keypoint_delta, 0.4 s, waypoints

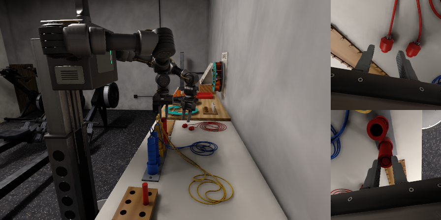R -18 318 1033, 0 100 0, -99 0 15, 24. L 132 415 1255, -17 98 -12, 58 0 -82, 46. Base. Camera 474, -1 26 96, 100 2 0

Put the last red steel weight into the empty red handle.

R500489500509500499491500501 L500500500 B500500500
